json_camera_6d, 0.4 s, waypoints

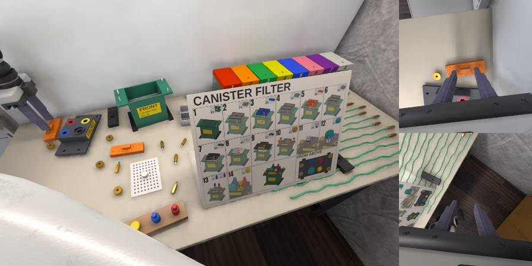R 585 18 240, 1 66 75, 65 57 -50, 46. L -583 -42 649, 0 66 75, -31 -71 63, 46. Base. Head 23 49. Camera 512, 0 -66 -75
{"right": {"position": [0.585, 0.018, 0.240], "rotation": [0.761, -0.493, 0.421, 0.648, 0.571, -0.504], "gripper": 0.046}, "left": {"position": [-0.583, -0.042, 0.649], "rotation": [-0.950, 0.236, -0.207, -0.313, -0.713, 0.627], "gripper": 0.046}, "base": [0.000, 0.000, 0.000], "head": [0.400, 0.849]}

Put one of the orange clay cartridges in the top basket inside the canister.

{"right": {"position": [0.585, 0.017, 0.240], "rotation": [0.761, -0.493, 0.421, 0.648, 0.571, -0.504], "gripper": 0.046}, "left": {"position": [-0.582, -0.028, 0.665], "rotation": [-0.949, 0.236, -0.207, -0.314, -0.713, 0.627], "gripper": 0.046}, "base": [0.000, 0.000, 0.000], "head": [0.399, 0.849]}
